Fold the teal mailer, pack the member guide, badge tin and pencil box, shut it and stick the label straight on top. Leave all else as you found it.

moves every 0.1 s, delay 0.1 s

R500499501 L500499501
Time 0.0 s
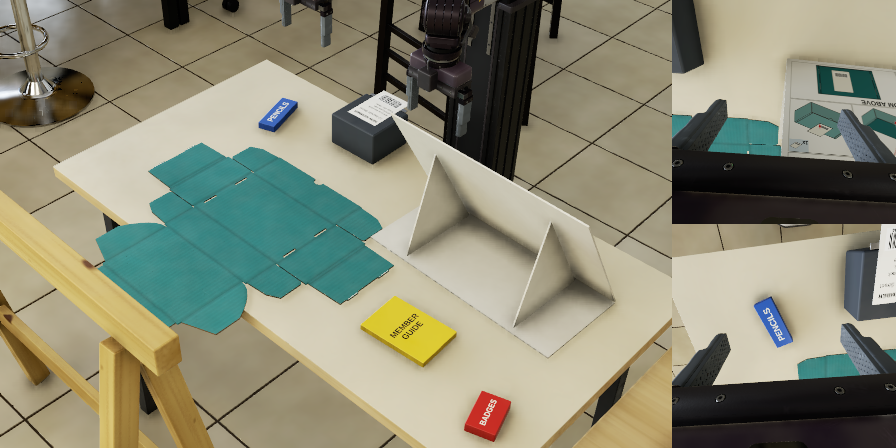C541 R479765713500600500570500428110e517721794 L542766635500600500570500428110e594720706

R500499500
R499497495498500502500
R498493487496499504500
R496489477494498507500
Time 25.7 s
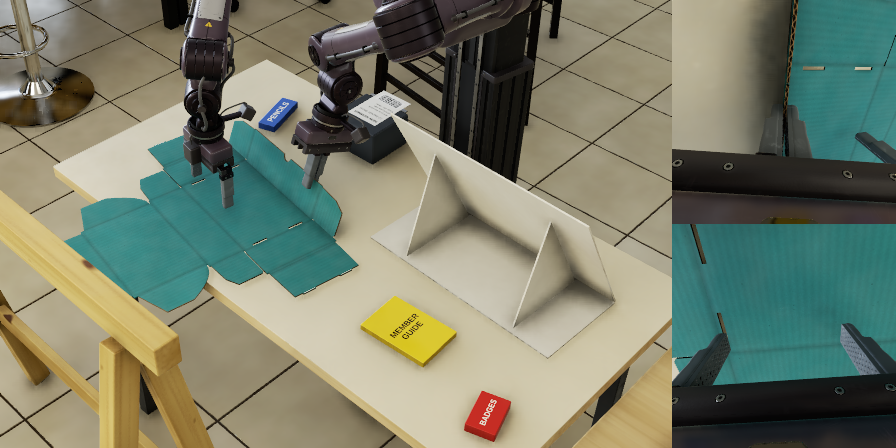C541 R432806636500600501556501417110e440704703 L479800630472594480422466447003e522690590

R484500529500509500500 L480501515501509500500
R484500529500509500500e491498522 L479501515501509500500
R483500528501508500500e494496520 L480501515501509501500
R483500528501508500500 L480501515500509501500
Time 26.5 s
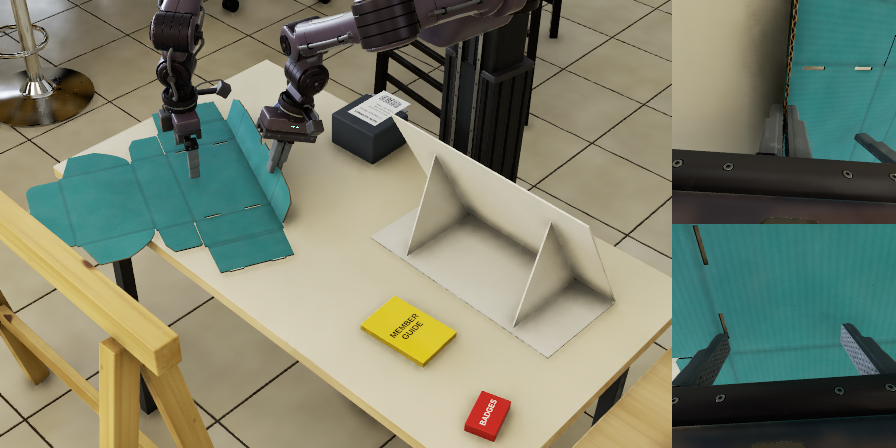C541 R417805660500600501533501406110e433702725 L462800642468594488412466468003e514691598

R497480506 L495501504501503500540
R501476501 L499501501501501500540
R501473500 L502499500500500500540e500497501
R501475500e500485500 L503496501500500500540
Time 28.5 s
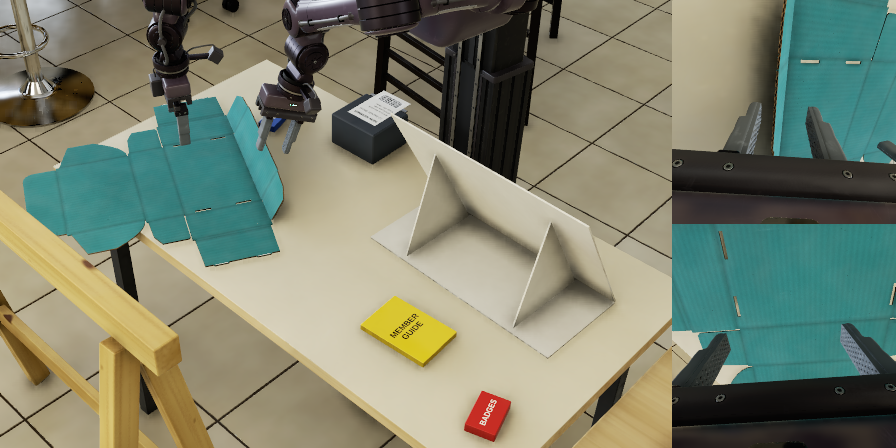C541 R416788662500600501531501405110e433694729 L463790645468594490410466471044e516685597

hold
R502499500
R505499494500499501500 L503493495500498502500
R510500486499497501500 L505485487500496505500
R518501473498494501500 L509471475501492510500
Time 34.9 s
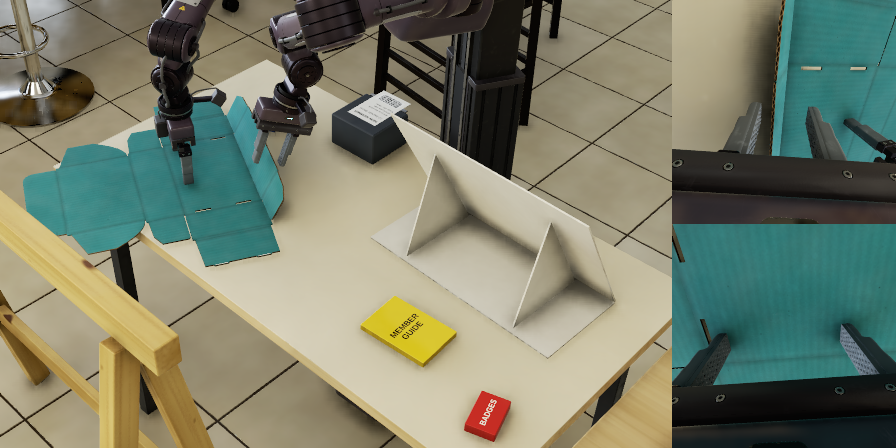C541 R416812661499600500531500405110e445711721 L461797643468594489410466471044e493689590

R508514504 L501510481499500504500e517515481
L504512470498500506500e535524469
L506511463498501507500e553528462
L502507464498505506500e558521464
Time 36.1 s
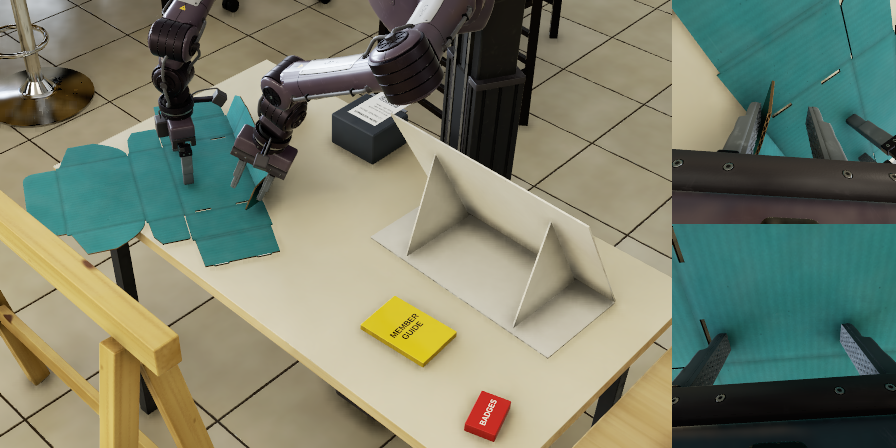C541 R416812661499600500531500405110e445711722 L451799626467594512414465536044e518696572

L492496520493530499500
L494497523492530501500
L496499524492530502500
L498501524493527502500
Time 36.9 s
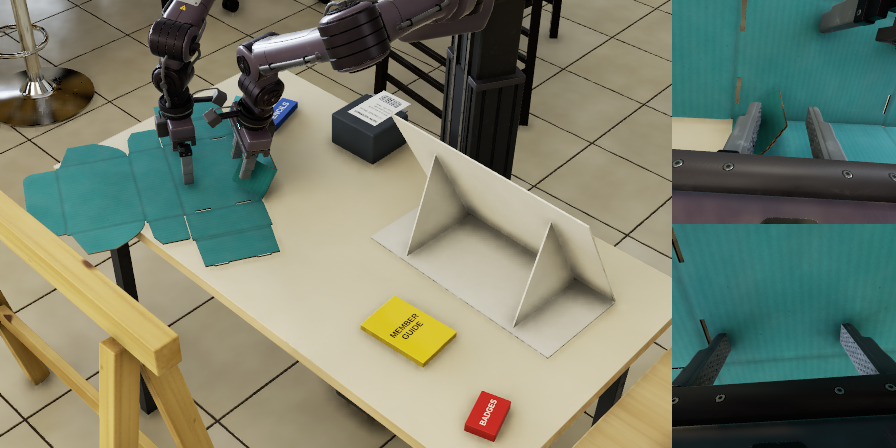C541 R416812661499600500531500405110e444710721 L448799644476596516468477592044e501691583

L499497477499502494500e508504493
L491494463498501492500e507503494
L483493457498501491500
L476492455498501492500
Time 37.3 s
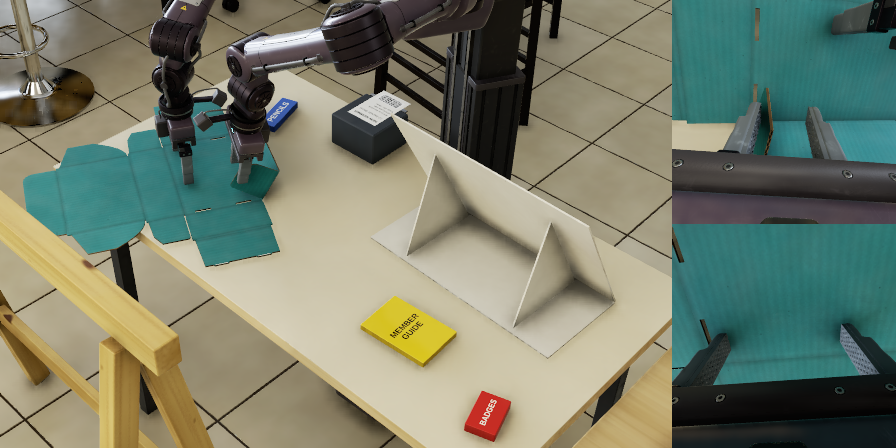C541 R416812661499600500531500405110e445709721 L445797632486598515469481593044e504690581

L472494456498501493516
L468502462497501495500
L464512470497501497500
L461520476497500498500
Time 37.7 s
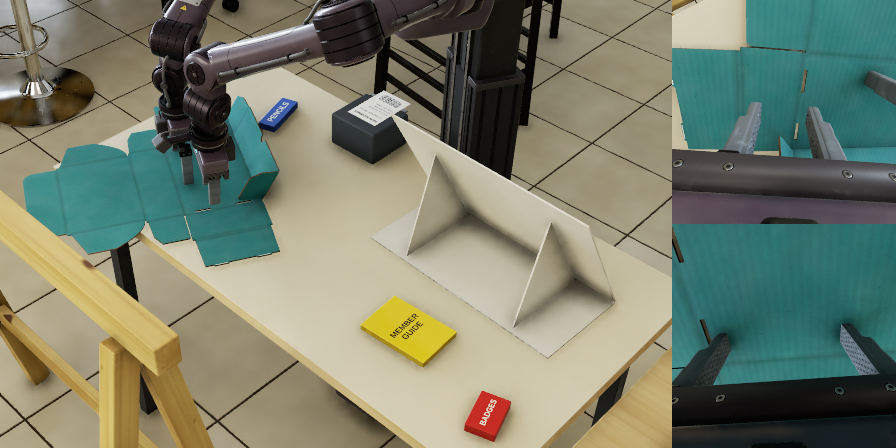C541 R416812661499600500531500405110e445709721 L432797614496599512470487594046e496691587

L462524480496500499500e467527533
L471520486
L481514491498499500500
L490506495
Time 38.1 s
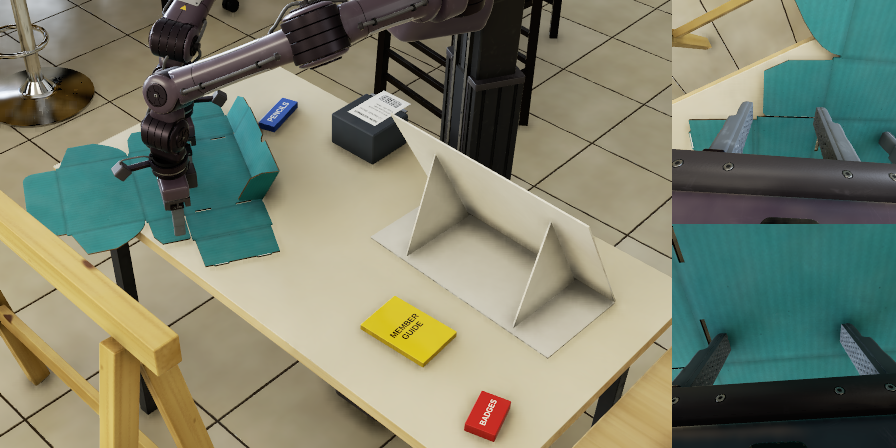C541 R416812661499600500531500405110e444710722 L418806607498600509469491595060e485701600

L497502499499500500500
L500500500
hold
hold
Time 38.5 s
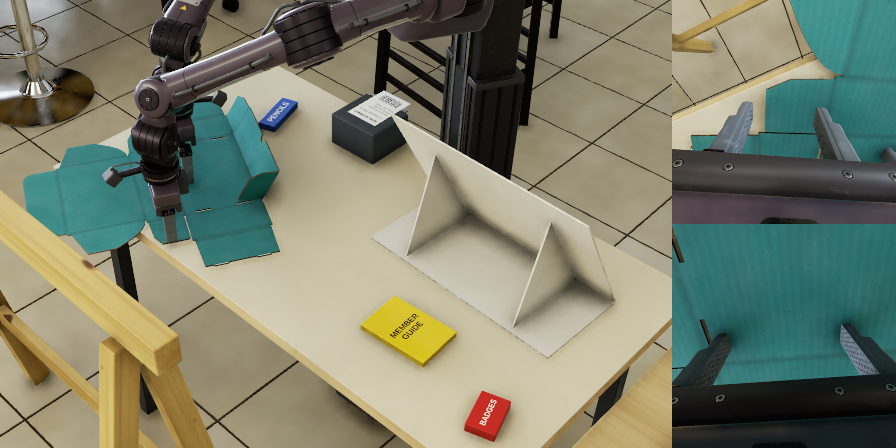C541 R416812661499600500531500405110e444710722 L416807606498600508469492595060e484701601

hold
hold
L500500500
hold
L501500500
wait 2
L500502501
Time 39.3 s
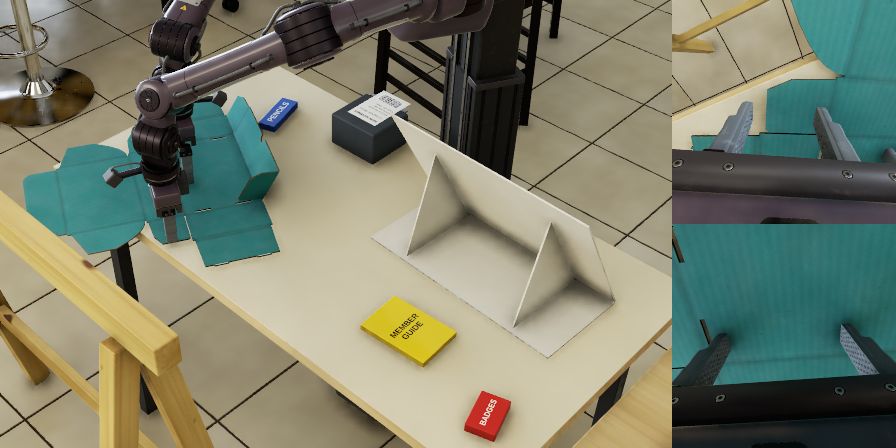C541 R416812661499600500531500405110e444710722 L416807606498600507469492595060e485701601

L500505502
L500510504
L499512504
L500511504
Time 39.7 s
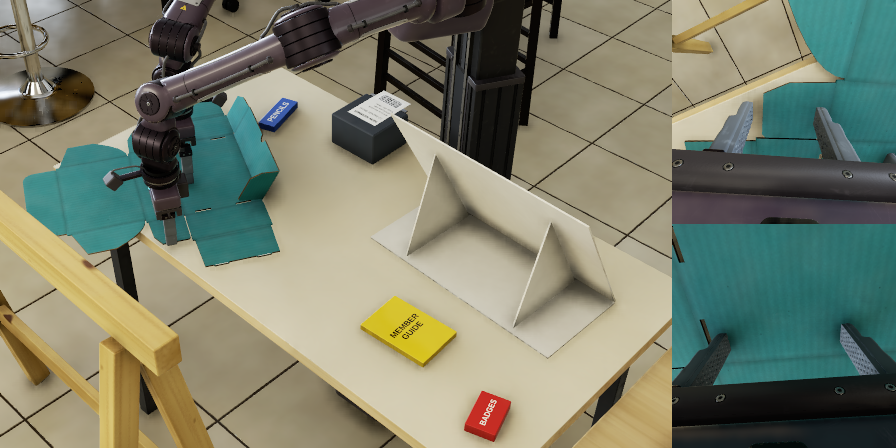C541 R416812661499600500531500405110e444710722 L415811607498600508469492595060e483704603

L500507503500500501500
L500503504
L499502505
L499502507
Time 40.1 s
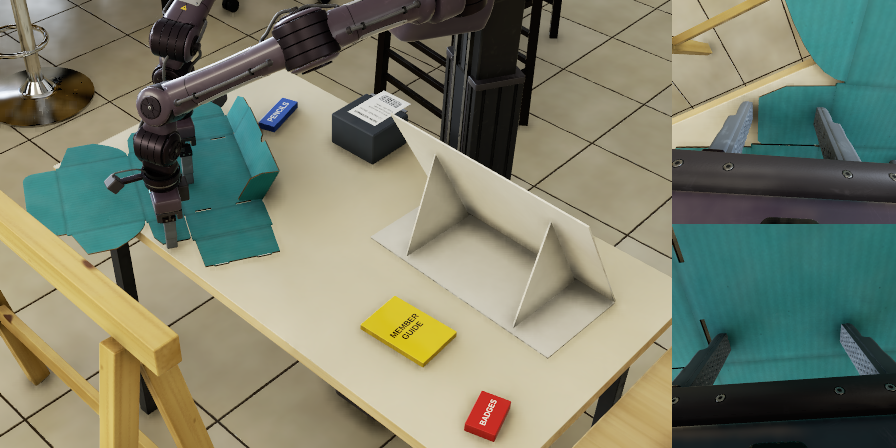C541 R416812661499600500531500405110e444710722 L415812607497600507469493595061e483705604

L498501509
L498498508496500498500
L499493506488500496500e488504524
L498487508483500495500e485507533
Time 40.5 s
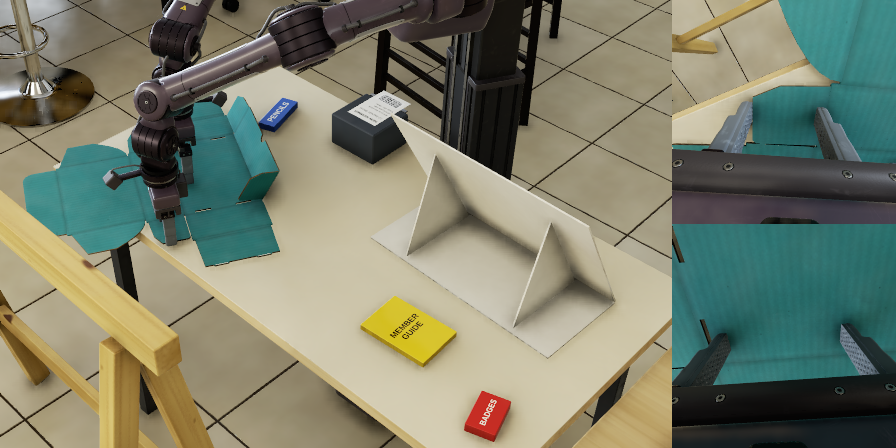C541 R416812661499600500531500405110e444710722 L415811609500600501469499595061e482705606

L498485510481500494500
L497485512486501495500
L498487511494501498500
L501492501505500502500
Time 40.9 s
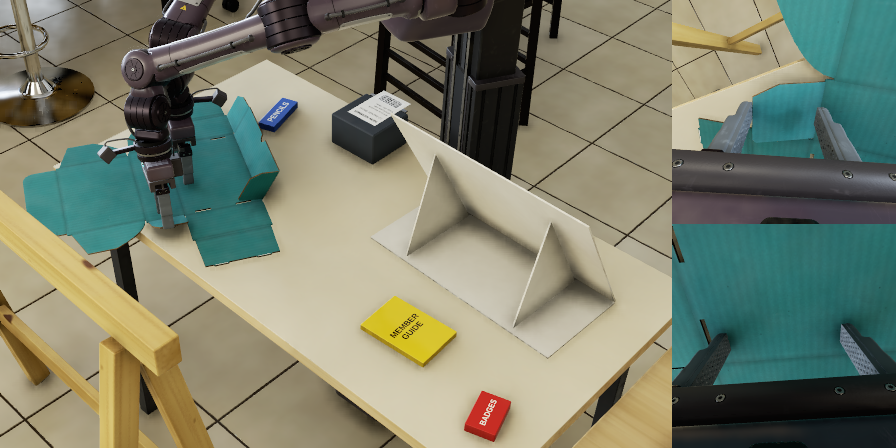C541 R416812661499600500531500405110e445710721 L414804611508597476470525592061e476706622

L505497490516500505500
L506506485526500508500
L505513486530500510500
L503516492522500508500
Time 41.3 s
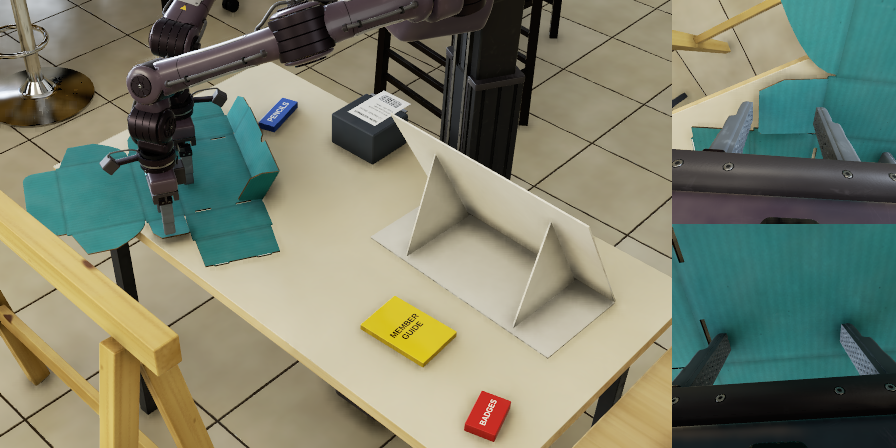C541 R416812661499600500531500405110e444710722 L415807607497600509469491595060e485705600

L501514500512500505500
L498508508506500502500
L497501510504500501500
L497497511508500503500
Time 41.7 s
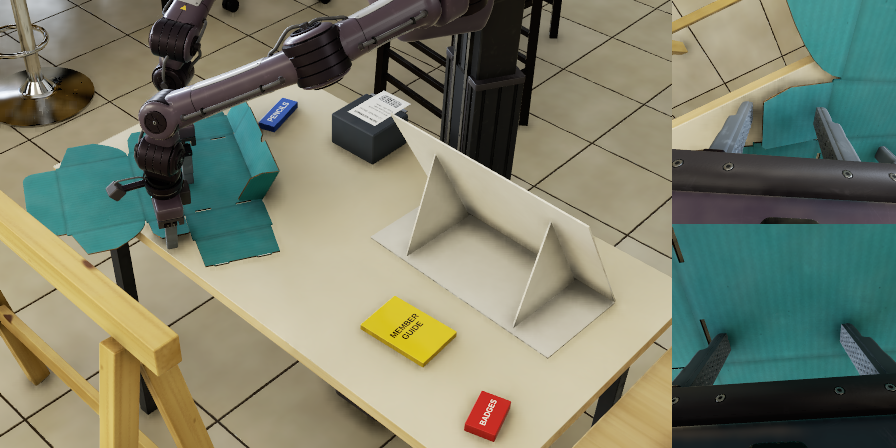C541 R416812661499600500531500405110e444710722 L415810608493597521470477593060e488708597

L498492509514500505500
L500487506520500506500
L500482506523501508483
L499480508520500507500
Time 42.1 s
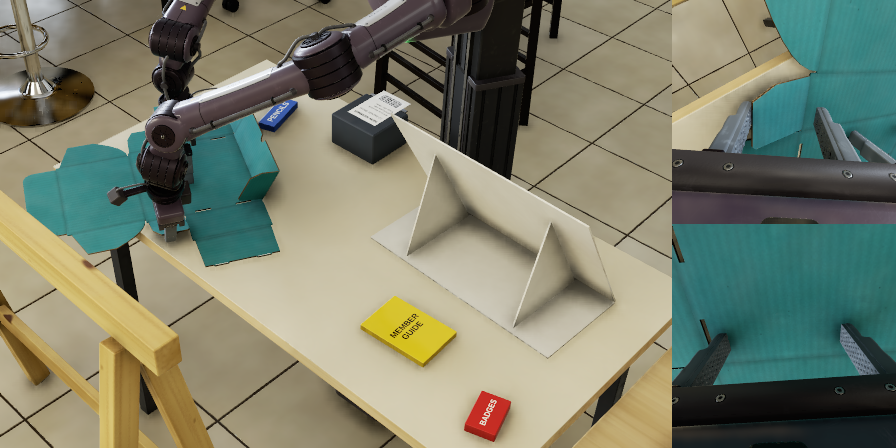C541 R416812661499600500531500405110e444710722 L414805610484587547474451583060e494710590

L497480510514500504500
L494482519
L492485527499500500500
L490491532497500499500
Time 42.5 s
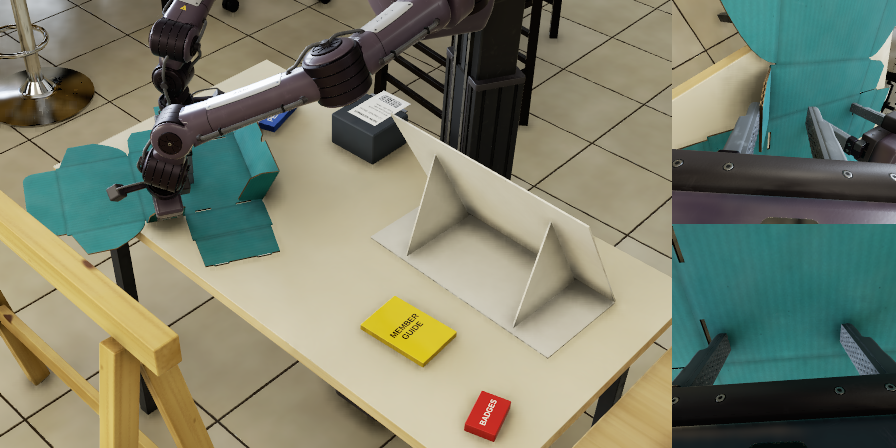C541 R416812661499600500531500405110e444710722 L412798616481580557475440576044e496710588

L490498533498500499500
L491504528
L494508520
L497507512
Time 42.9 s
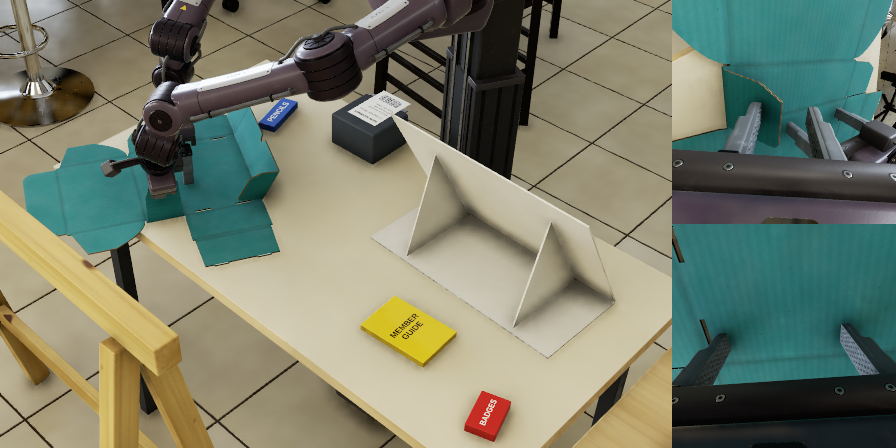C541 R416812661499600500531500405110e444710722 L408798630482582555475443578044e492711593

L499504505499500500500
L503497493497500499500
L508490479493500498500
L514491464488500496500
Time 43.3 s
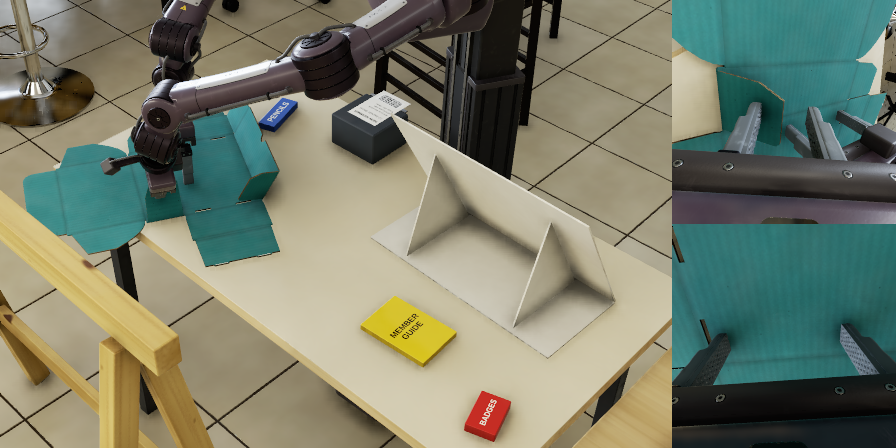C541 R416812661499600500531500405110e444710721 L409797627483585550474447581044e492709592

L521496455483500494500
L533497456481500494500
L544496462482500494516
L549500467485500495500
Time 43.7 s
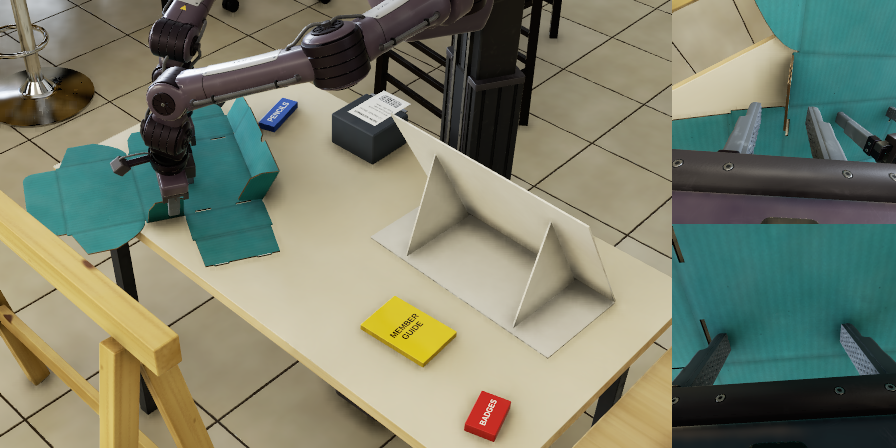C541 R416812661499600500531500405110e444710722 L420796610490595529471469591044e496702587

L548508471487500495500
L544519475490500496500e521498486
L539526479493500497500
L530523485495500498500
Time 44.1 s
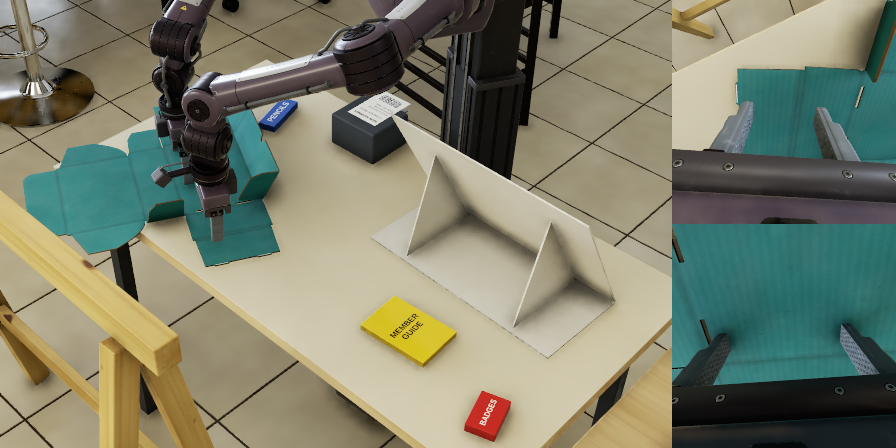C541 R416812661499600500531500405110e444710722 L442802596496599511469489595060e510699576

L520516491497500499500
L510508496498500499500
L503502499
hold
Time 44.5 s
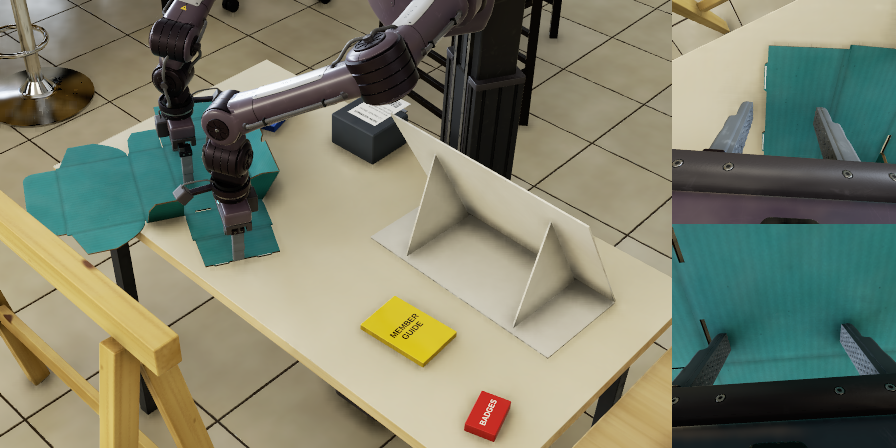C541 R416812661499600500531500405110e444710722 L448807593497600507469492595060e513700575

hold
hold
L499502501
L499506502
L498510504
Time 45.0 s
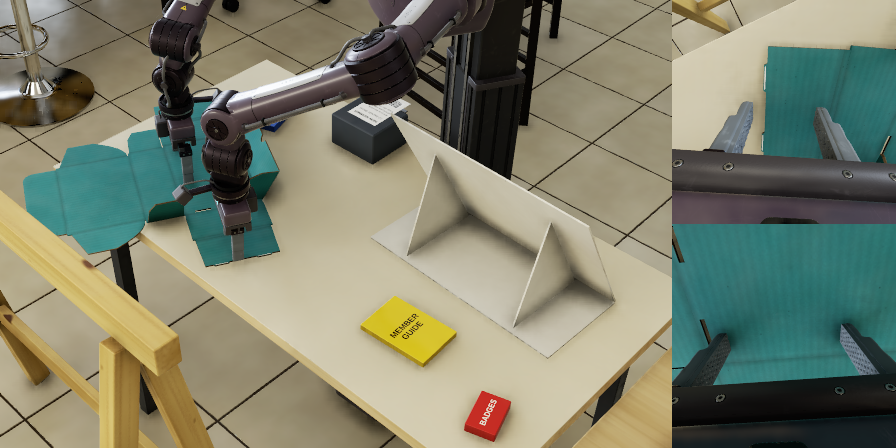C541 R416812661499600500531500405110e444710722 L448808594497600507469492595060e512701575

L498512504
L498510504
L499507503501500500500
L498503504
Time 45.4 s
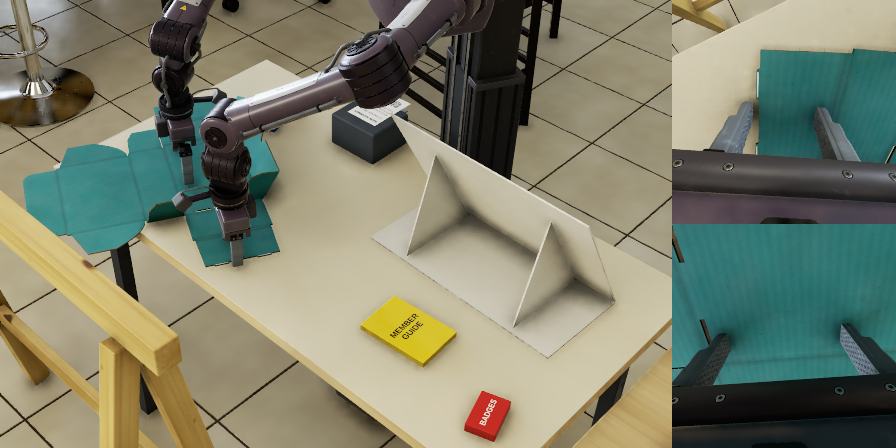C541 R416812661499600500531500405110e444710722 L447812595498600507469492595060e510703576

L498503507
L497503509502500501500
L497502512502500501500
L497499511496501499500
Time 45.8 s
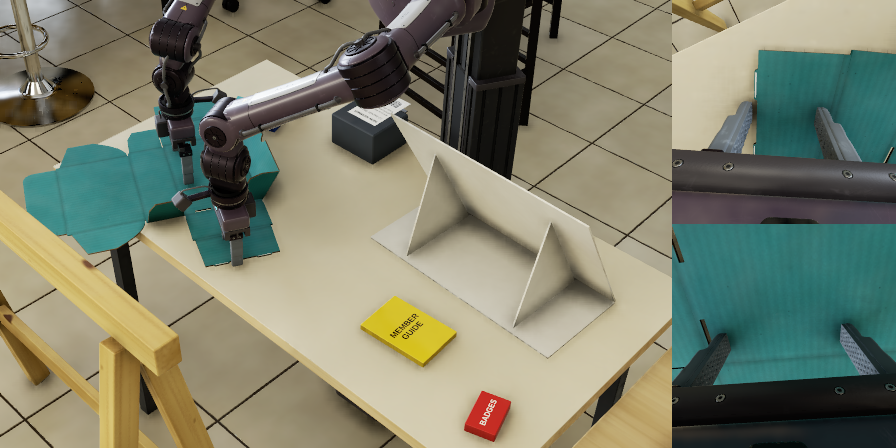C541 R416812661499600500531500405110e444710722 L446812596497600507468493595061e509703577

L498495508489501496500
L497488510482500493500
L496483513478500493500
L494480518485501495500
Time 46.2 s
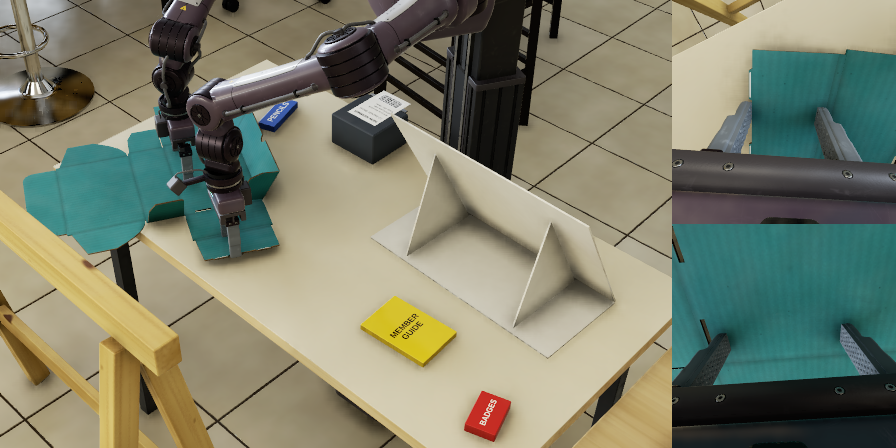C541 R416812661499600500531500405110e444710722 L446809597506599484469517593062e502702582

L493479522495501498500
L493483523503500501507
L494488520509501503500e505492494
L498490508515501505500
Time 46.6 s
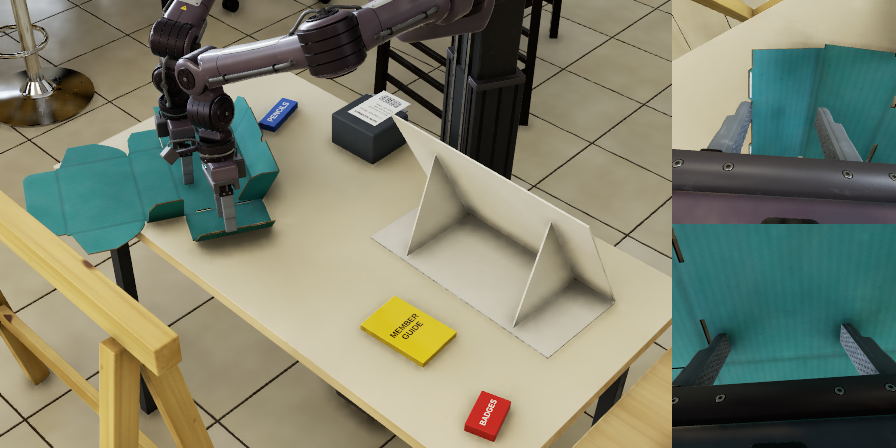C541 R416812661499600500531500405110e444710721 L444799603508597477470524592062e494697588

L503494493520500507500
L507509479522500507500
L509523473521500507500
L507527480516500506500
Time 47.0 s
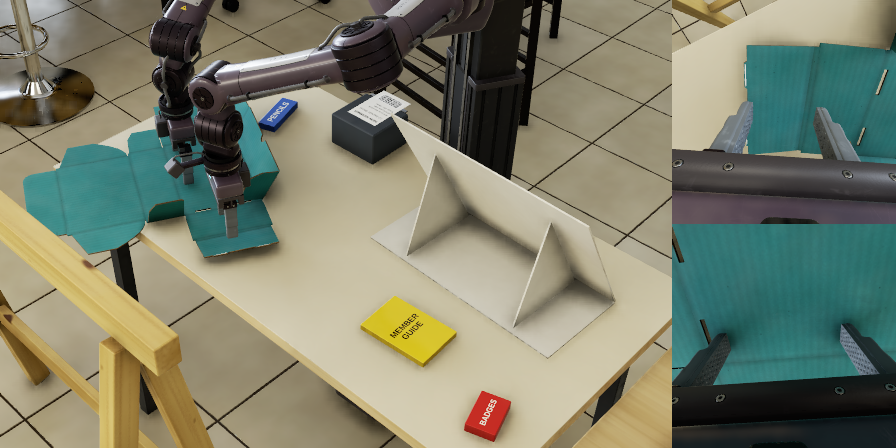C541 R416812661499600500531500405110e444710722 L446803597498600507469492595060e511699575

L504523490511500504500
L501516499507500502500
L499509502504500501500
L498504506503500501500
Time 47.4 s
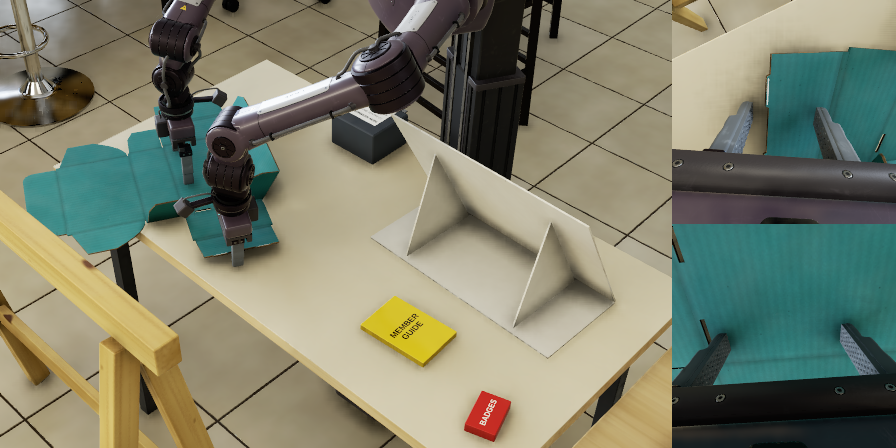C541 R416812661499600500531500405110e444710722 L447810594494598520470479593060e515704574

L497500509503500502500
L497497512508500503500
L497493511515500504500
L498488508522500507500
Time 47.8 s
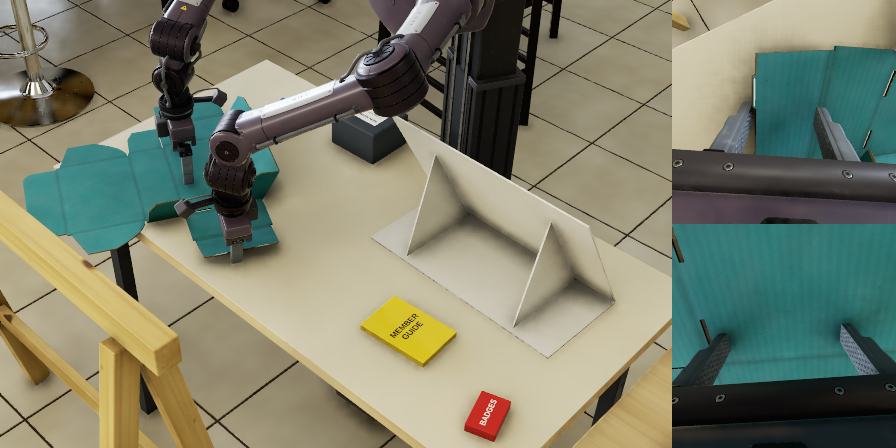C541 R416812661499600500531500405110e445710721 L446809598490594532471467590060e518705573

L498484505527500509460
L499485505528500509460
L499487504524500508460
L499491504515500505500
